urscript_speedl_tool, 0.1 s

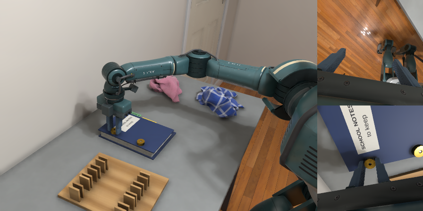R -114 595 798, 0 100 -1, 86 0 -51, 25. L 250 350 120, 0 100 0, -8 0 100, 110. Base. Camera 645, 3 52 85, 100 -7 0

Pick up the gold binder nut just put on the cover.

speedl(in_tool([0.000, 0.000, 0.000, -0.01, 0.00, -1.31]), a=5) # right
rq_move(163) # right
speedl(in_tool([0.000, 0.000, 0.000, 0.00, 0.00, 0.00]), a=5) # left
rq_move(0) # left
set_base([0.000, 0.000, 0.00])
